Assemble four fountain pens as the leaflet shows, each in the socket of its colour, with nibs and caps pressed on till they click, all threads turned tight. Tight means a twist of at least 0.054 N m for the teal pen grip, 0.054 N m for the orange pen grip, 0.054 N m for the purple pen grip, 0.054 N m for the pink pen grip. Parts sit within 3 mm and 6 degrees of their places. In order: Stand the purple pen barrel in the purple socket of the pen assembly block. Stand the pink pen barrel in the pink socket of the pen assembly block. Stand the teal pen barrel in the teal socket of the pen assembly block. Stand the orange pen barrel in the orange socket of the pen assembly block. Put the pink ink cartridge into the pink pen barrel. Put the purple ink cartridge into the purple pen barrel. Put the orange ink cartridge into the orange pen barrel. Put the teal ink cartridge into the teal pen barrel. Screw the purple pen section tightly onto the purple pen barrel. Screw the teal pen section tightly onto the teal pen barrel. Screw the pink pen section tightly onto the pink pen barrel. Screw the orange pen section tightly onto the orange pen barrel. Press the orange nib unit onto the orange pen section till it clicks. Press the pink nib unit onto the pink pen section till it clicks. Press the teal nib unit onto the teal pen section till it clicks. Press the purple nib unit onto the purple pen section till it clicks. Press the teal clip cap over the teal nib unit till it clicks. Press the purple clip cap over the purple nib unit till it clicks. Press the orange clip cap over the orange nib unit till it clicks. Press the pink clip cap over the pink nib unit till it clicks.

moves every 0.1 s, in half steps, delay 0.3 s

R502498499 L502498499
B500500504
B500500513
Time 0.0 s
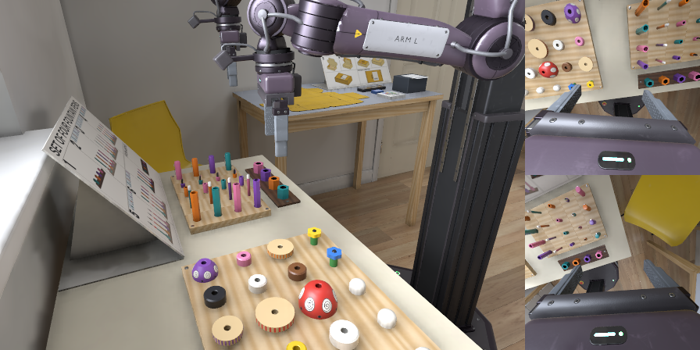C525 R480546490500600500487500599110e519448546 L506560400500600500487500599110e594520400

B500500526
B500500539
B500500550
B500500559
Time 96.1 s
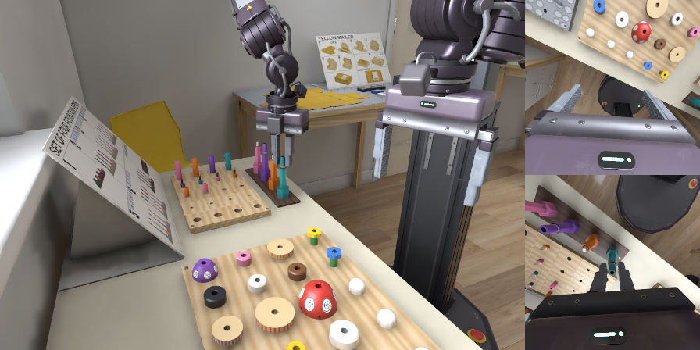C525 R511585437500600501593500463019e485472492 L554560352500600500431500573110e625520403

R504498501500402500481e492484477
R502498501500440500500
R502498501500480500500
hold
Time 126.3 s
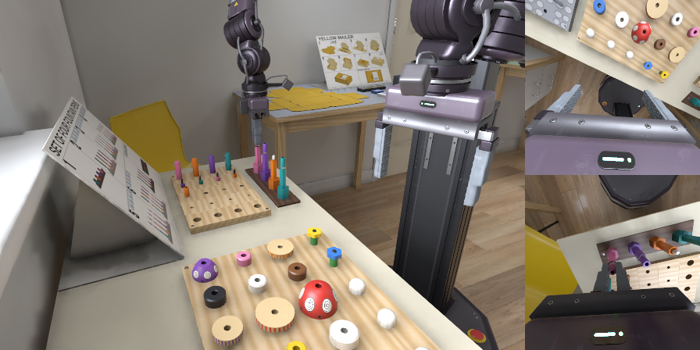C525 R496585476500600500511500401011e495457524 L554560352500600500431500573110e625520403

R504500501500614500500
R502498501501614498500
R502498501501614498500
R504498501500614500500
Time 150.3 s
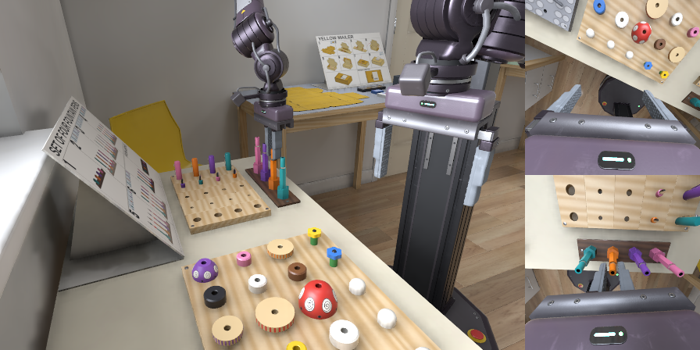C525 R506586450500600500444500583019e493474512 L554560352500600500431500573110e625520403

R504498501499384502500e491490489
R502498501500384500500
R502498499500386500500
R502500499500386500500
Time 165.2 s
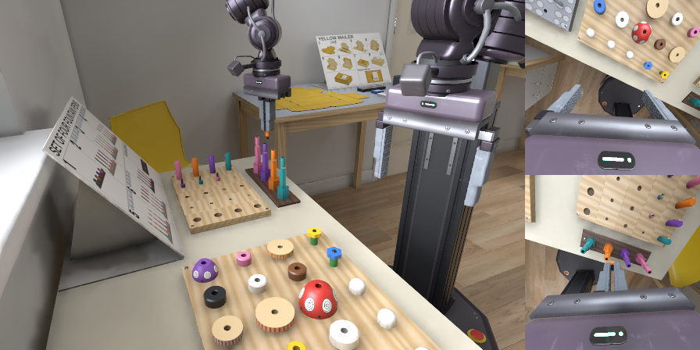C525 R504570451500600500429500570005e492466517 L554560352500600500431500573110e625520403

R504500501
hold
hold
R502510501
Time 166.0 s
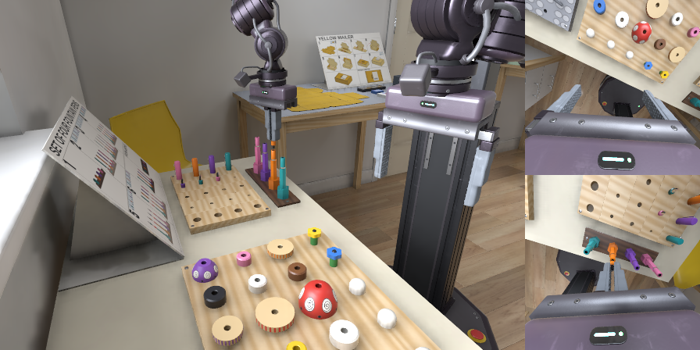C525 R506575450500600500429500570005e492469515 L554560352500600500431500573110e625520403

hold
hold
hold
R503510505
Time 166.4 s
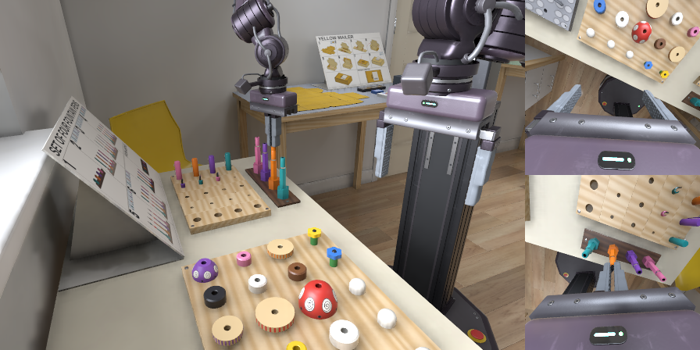C525 R506578450499600499429500570005e493471514 L554560352500600500431500573110e625519403

R503500505500500500517
R503500503
hold
R504498501
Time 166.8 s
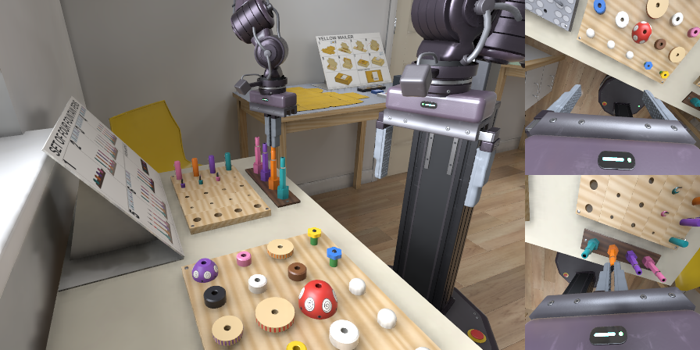C525 R506578450500600500429500570005e493471514 L554560352500600500431500573110e625520402

R504496499
hold
R502494501
R502474501
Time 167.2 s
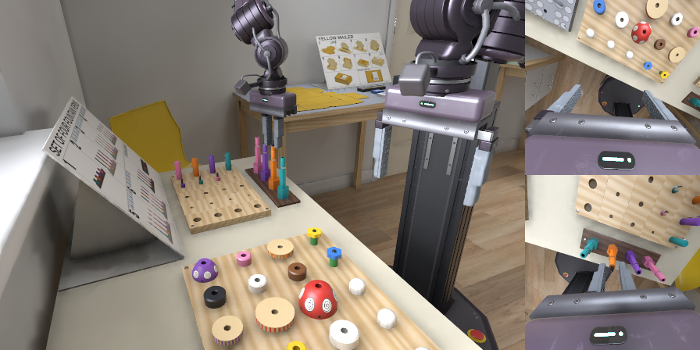C525 R506579450500600500428500570022e493471514 L554560352500600500431500573110e625520403

R498452501
R471438507
R440436513
R416460518
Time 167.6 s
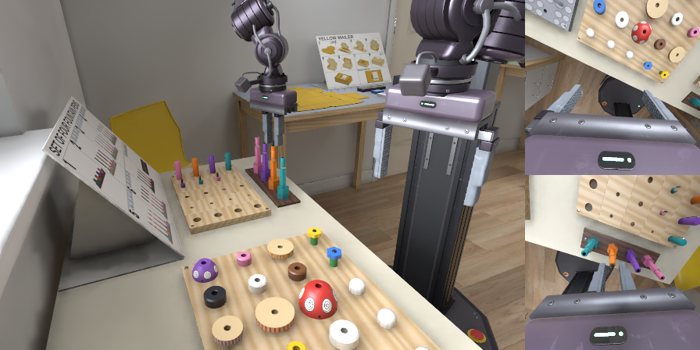C525 R506576450500600499429500570022e493469515 L554560352500600500431500573110e625520403

R402494523
R400526522
R409548520
R429570516
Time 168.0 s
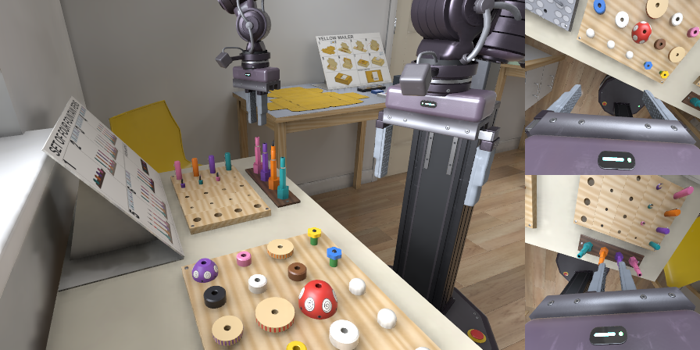C525 R494564453499600499428500570022e493461520 L554560352500600500431500573110e625520403

R449586511
R469592508e491544458
R486592505500500500491
R496586501
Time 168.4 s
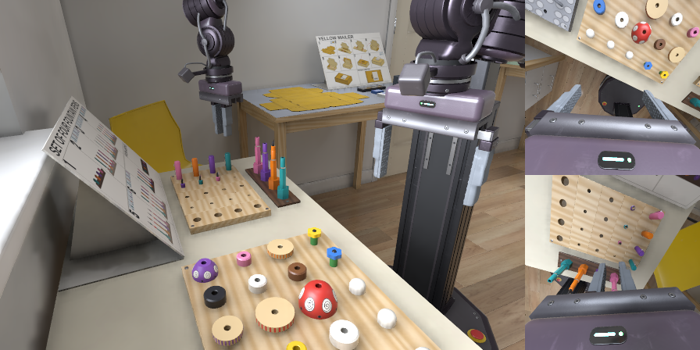C525 R474575457500600499429501570022e492464517 L553560352500600500431500573110e625520403

R504576501
R504544501
hold
hold
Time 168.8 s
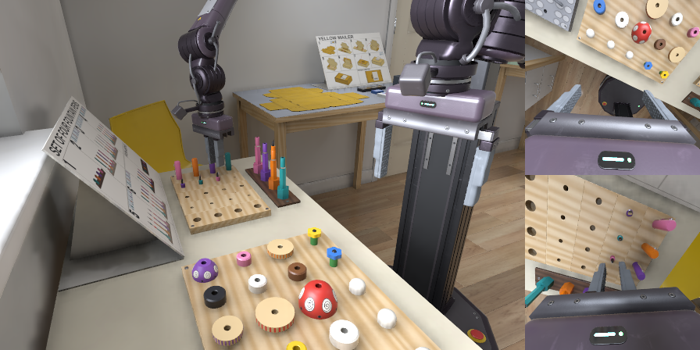C525 R469595458501600500428501570022e491474508 L554560352500600500431500573110e625520403

hold
R502498499
hold
hold
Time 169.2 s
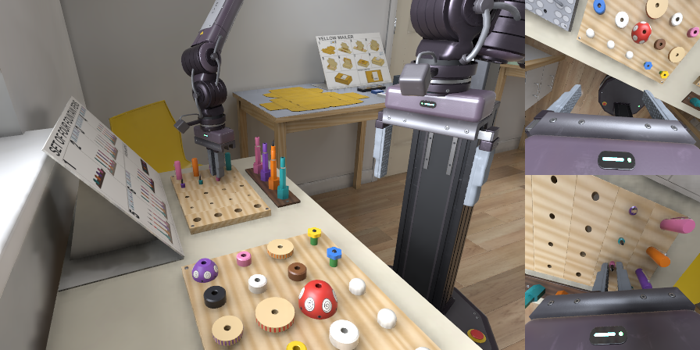C525 R469601459500600500428501570013e492478506 L554560352500600500431500573110e625520403

R502498501
hold
R502498501501500502487
hold
R504498499500500500500
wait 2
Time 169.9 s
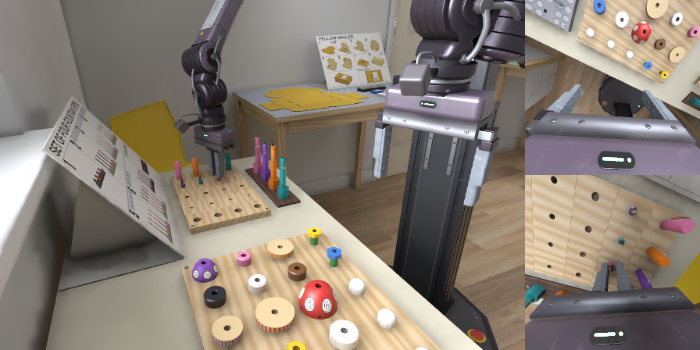C525 R469601459500600500428500570013e492478506 L554560352500600500431500573110e625520403

R502498501
R502492501
R502454501
R506414502
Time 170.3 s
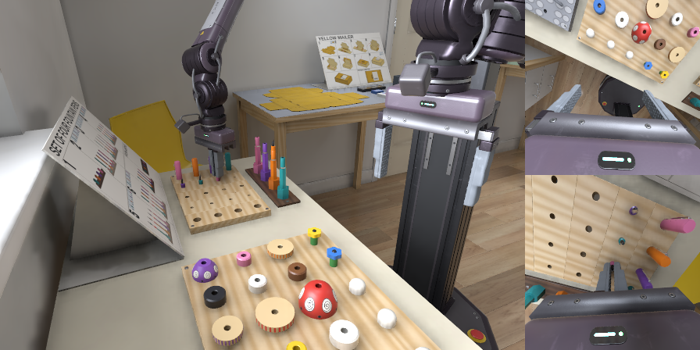C525 R469601458500600500428500570005e492478506 L554560352500600500431500573110e625520403

R523406515
R542414528
R562422540
R573430545
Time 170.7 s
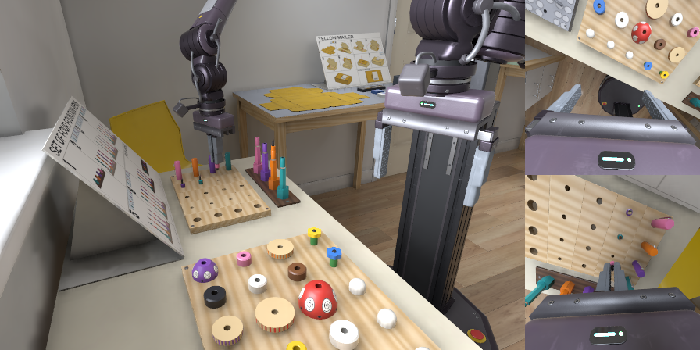C525 R470589459499600500429500570005e492472511 L553560352500600500431500573110e625520403

R581440552
R583456552
R567486543
R546514529
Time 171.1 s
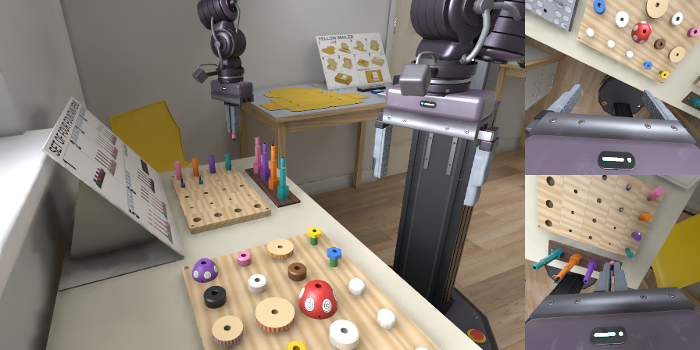C525 R483573468499600500428500570005e495458524 L554560352500600500431500573110e625520403

R523526515
R508524502
R502512501
R504502501
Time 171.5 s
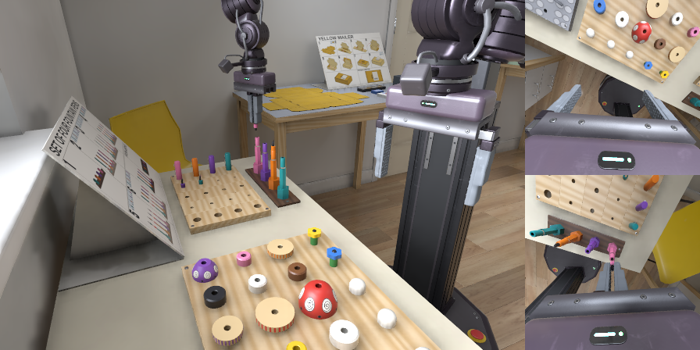C525 R496571476500600500428500570005e500449531 L554560352500600500431500573110e625520403

hold
hold
R502510499
R502524499
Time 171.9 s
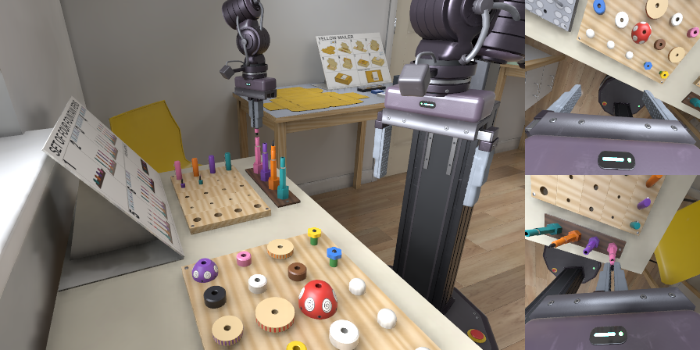C525 R496574476500600500429500570005e499451530 L553560352500600500431500573110e625520403

R502530501
R500528500
R504522501
hold
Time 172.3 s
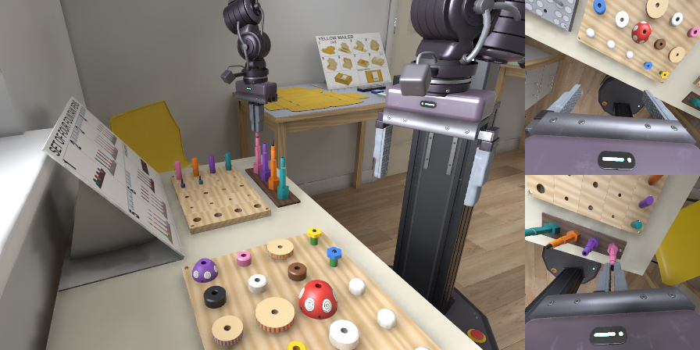C525 R496578476500600500428500570005e499453529 L554560352500600500431500573110e625520403

hold
hold
R503510505
R503500505501500498517
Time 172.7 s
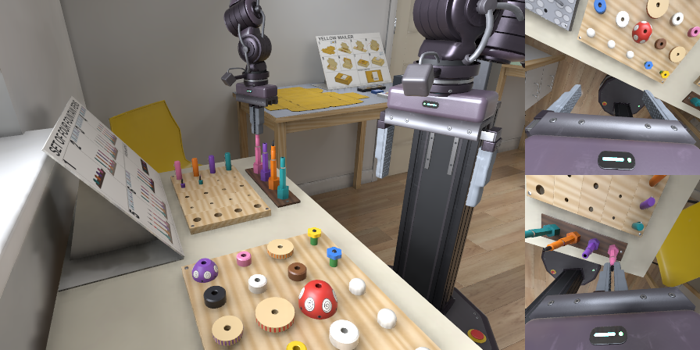C525 R496578476499600500428499570005e498454529 L554560352500600500431500573110e625520403

hold
R504500501
hold
hold
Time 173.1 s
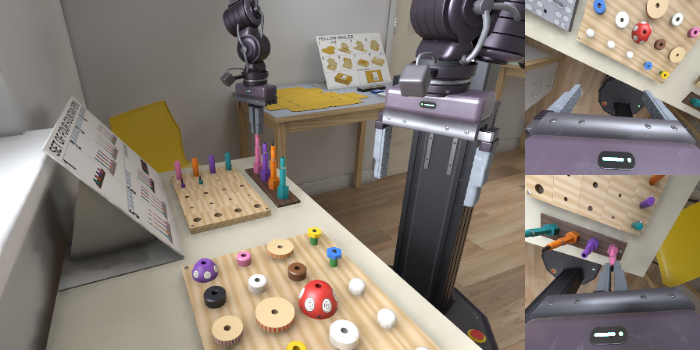C525 R496578476500600500428500570005e498454529 L553560352500600500431500573110e625520402

R502498501
R502494501
R502474501
R497452497
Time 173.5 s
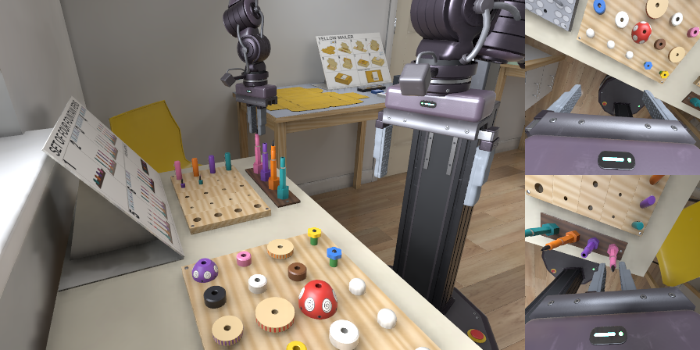C525 R496578476500600500428500570022e498454529 L554560352500600500431500573110e625520403

R474444482
R447454467
R427490457
R418526450
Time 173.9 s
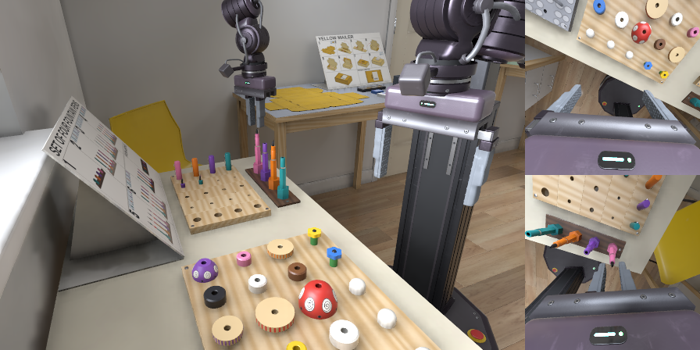C525 R495571476500600500428500570022e499451530 L554560352500600500431500573110e625520403

R418548450e468562443
R424558454e470560436
R429564455e476562431
R436572461e481562426
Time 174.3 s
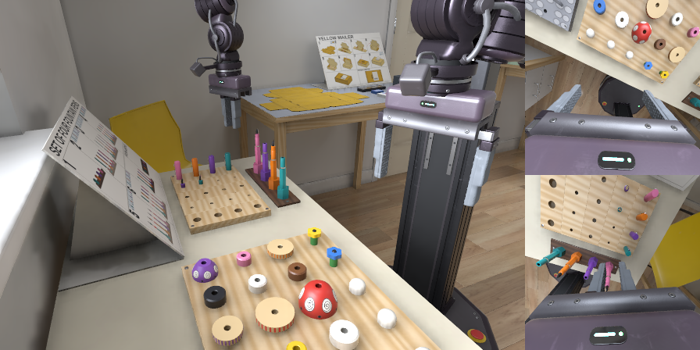C525 R478572466500600500429500570022e496457525 L553560352500600500431500573110e625520403

R448576469
R463578477499500502491
R482568489
R496548499
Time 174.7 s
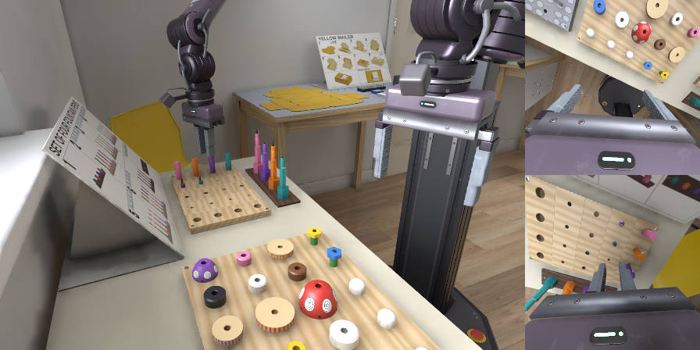C525 R462588456501600500428500570022e490470510 L554560352500600500431500573110e625520403

R501524502
hold
hold
hold
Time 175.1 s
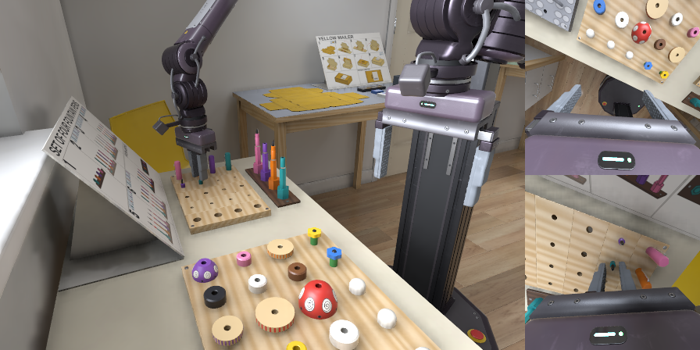C525 R458601454500600500428500570021e490480499 L554560352500600500431500573110e625520403

hold
hold
hold
R502498501500500500487
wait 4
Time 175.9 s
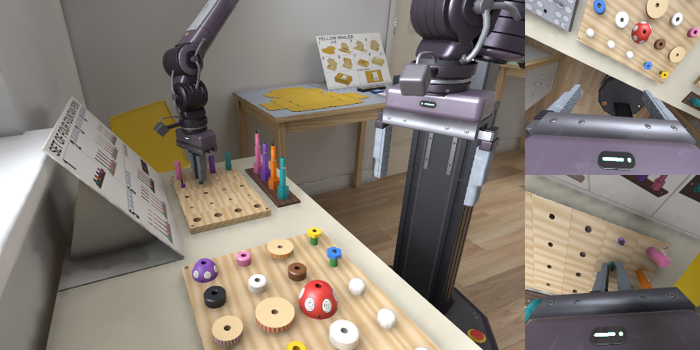C525 R458601454500600500429500570013e491481499 L554560352500600500431500573110e625520403

hold
R504474499
R504432499
R511406497
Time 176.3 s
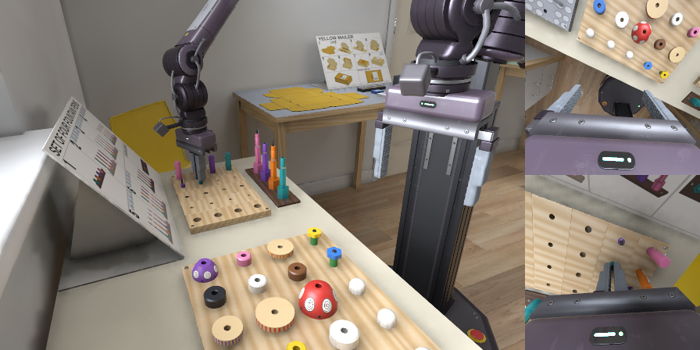C525 R458601454500600500428500570005e491481499 L554560352500600500431500573110e625520403

R529406493
R552418485
R574430479
R589442473
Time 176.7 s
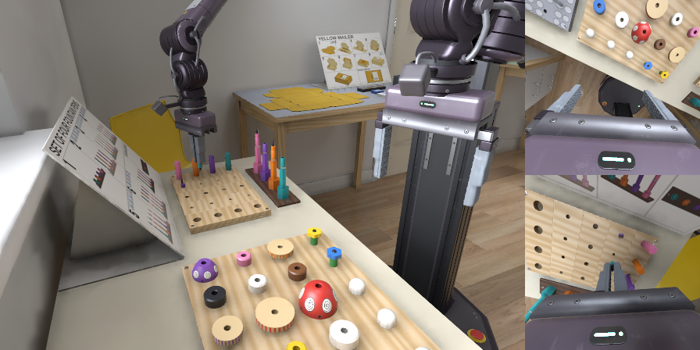C525 R459587453500600500429500570005e490474505 L554560352500600500431500573110e625520403

R598454469e498488506
R602464468e497498495
R604470469e497508487
R609482468
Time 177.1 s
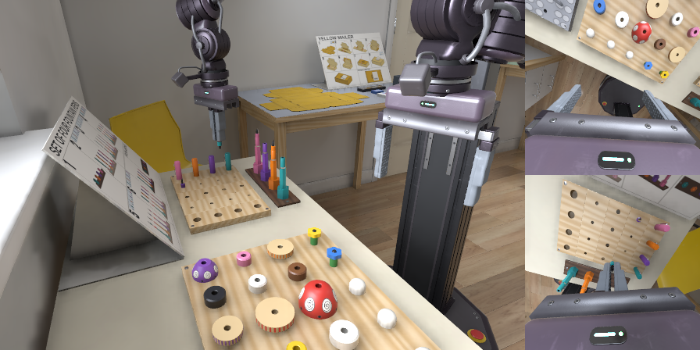C525 R476572448500600500429500570005e490468512 L554560352500600500431500573110e625520403

R607492467
R593508472
R568526479
R541532488
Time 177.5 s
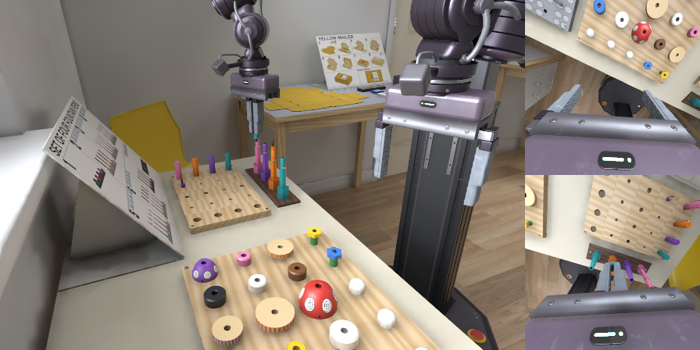C525 R499567441500600500429500570005e490469510 L554560352500600500431500573110e625520403

R516528496
R504518501
hold
R502500501
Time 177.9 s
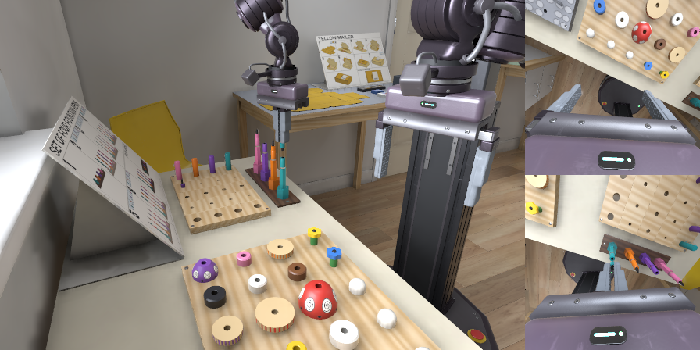C525 R512572437500600500428500570005e490476504 L554560352500600500431500573110e625520403

hold
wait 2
R502510499
R502522499
R502528501
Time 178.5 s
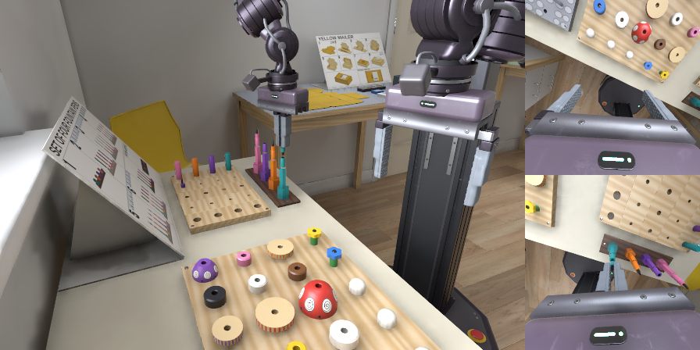C525 R511574437500600500428500570005e491477504 L554560352500600500431500573110e625520403

R502528501
R503522503
R503522503
hold
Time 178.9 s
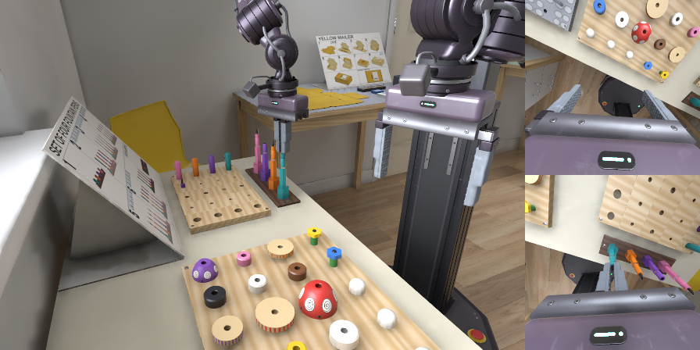C525 R511578437500600500429500570005e491479503 L554560352500600500431500573110e625520403

hold
R503510505
R503500505500500500517
hold
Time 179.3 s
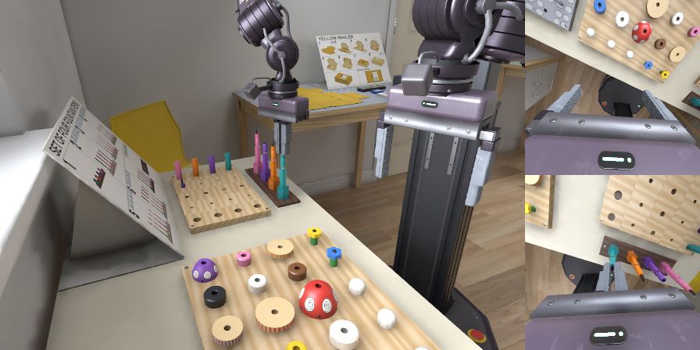C525 R511578437499600499428500570006e491479503 L554560352500600500431500573110e625520402

R504498501
R504498501
R504492499
R502464501
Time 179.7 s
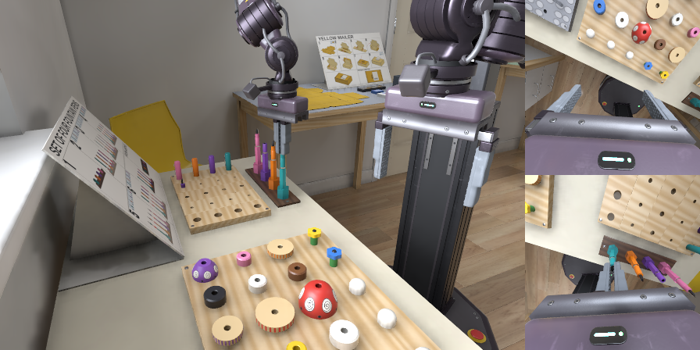C525 R511578437500600499428500570011e491479504 L553560352500600500431500573110e625520403

R496438501
R460444508
R425468515e489458518
R403496519e493468517
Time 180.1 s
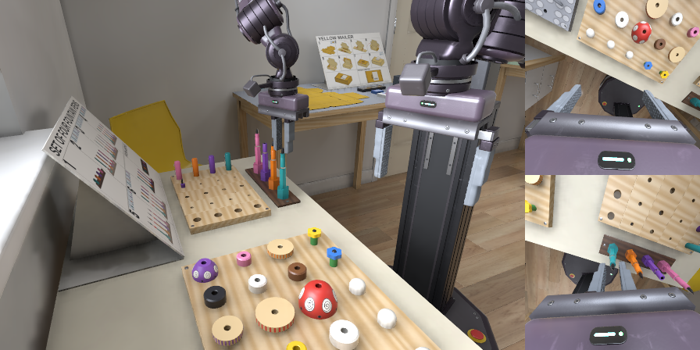C525 R511575437500600499428500570022e491478504 L554560352500600500431500573110e625520403

R399518522e499484510
R399530522
R399534520500500500500
R403536519
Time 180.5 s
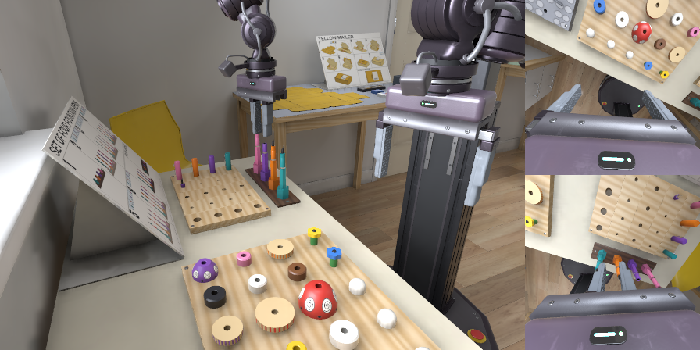C525 R497568440500600499428500570022e489470508 L554560352500600500431500573110e625520403

R403538519
R404544517
R408548518
R414556518
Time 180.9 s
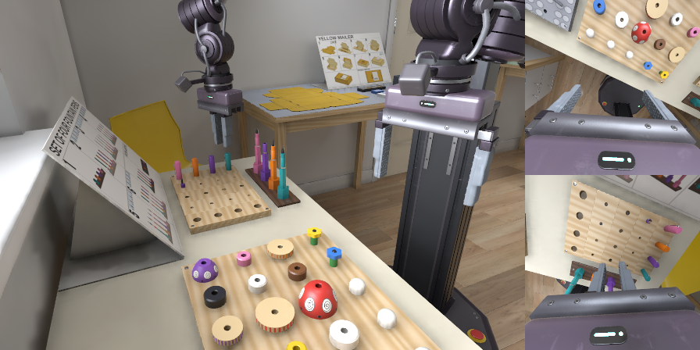C525 R474576445501600500428501570022e489470508 L554560352500600500431500573110e625520403

R427562515501500502491
R460570510
R489572503
R504546501499500502500
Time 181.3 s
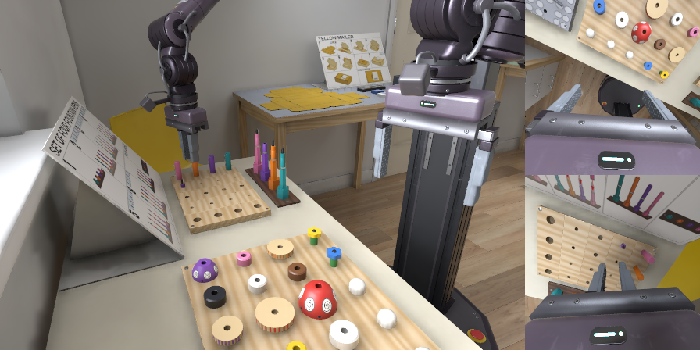C525 R452587449501600500428501570022e488476499 L553560352500600500431500573110e625520403

hold
R503498503
hold
hold
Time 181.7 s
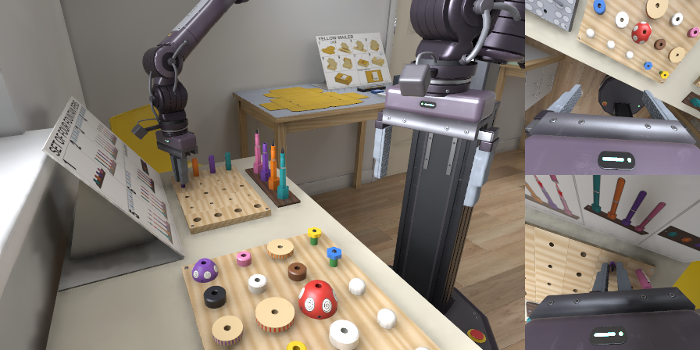C525 R447601449500600500428500569013e490484488 L554560352500600500431500573110e625520403

hold
hold
R504498501500500500487
hold
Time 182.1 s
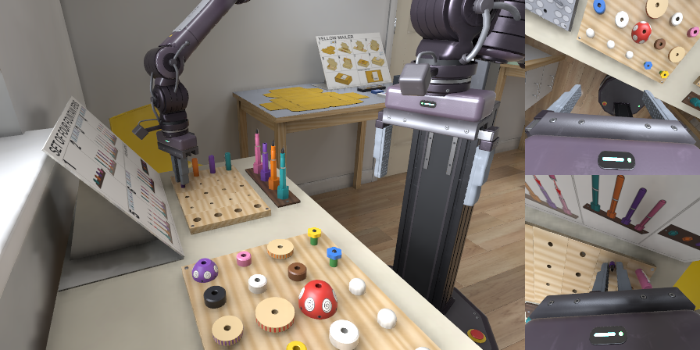C525 R447601450500600500428500570013e490484488 L554560352500600500431500573110e625520403

hold
R502496499
hold
hold
R502490501
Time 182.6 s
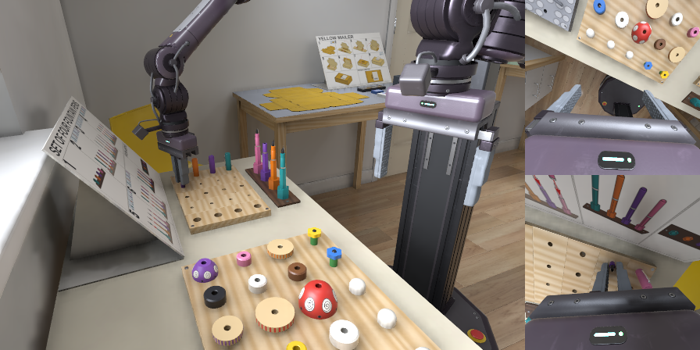C525 R447602450500600500428500570013e490484488 L554560352500600500431500573110e625520403

R502454501
R506414500e483450547
R521396506
R539398511
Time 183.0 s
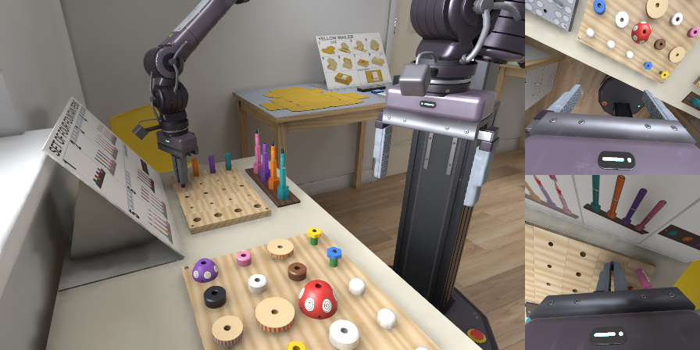C525 R447601450500600500428500570005e490483488 L554560352500600500431500573110e625520403

R562412515
R582430519
R596446522
R603458524
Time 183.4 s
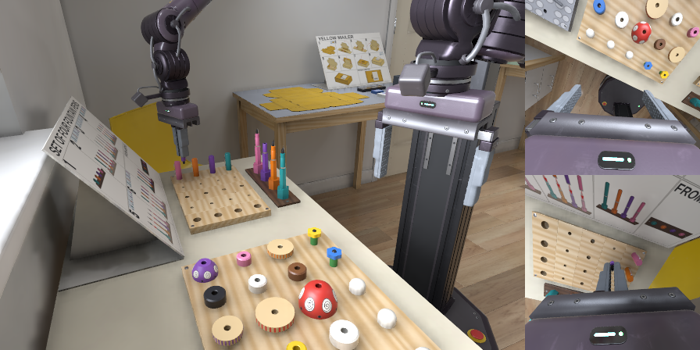C525 R451580451499600500428500570005e488471503 L554560352500600500431500573110e625520403

R607470526
R607482526
R609496526
R605508525
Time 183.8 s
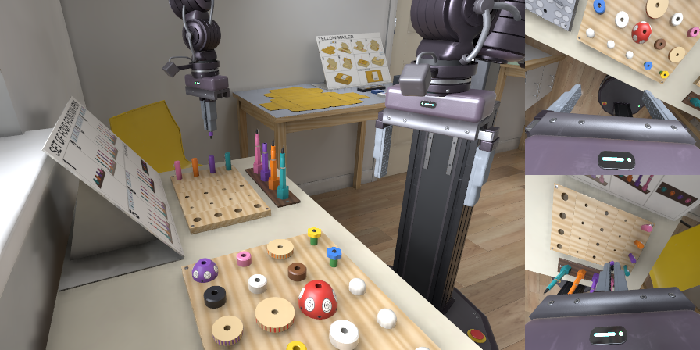C525 R470568456499600500428500570005e492462517 L554560352500600500431500573110e625520403

R581524521
R554536513
R529534506
R510524501
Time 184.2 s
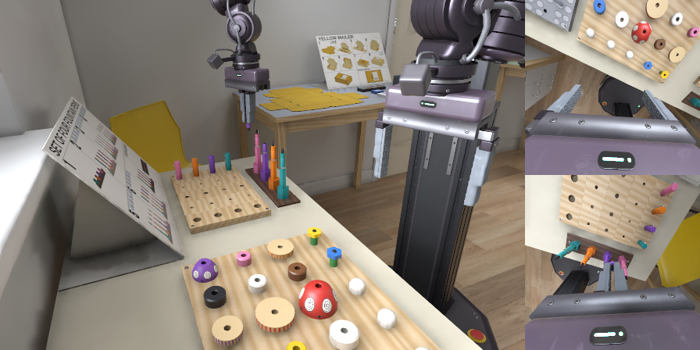C525 R494566461500600500428500570005e495457525 L554560352500600500431500573110e625520403

R502512501
hold
hold
hold
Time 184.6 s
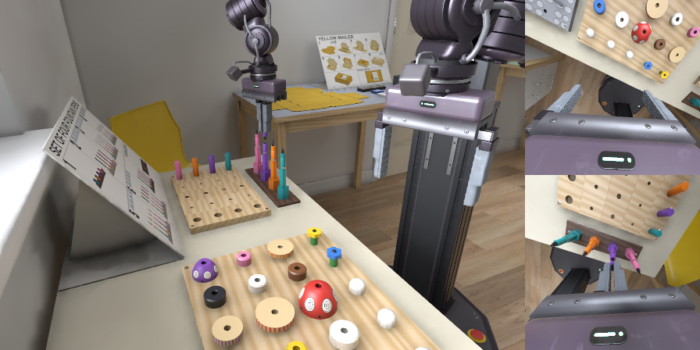C525 R501573463500600500428500570005e496460524 L553560352500600500431500573110e625520403

R502510499
R502524499
R502530501
R501528502
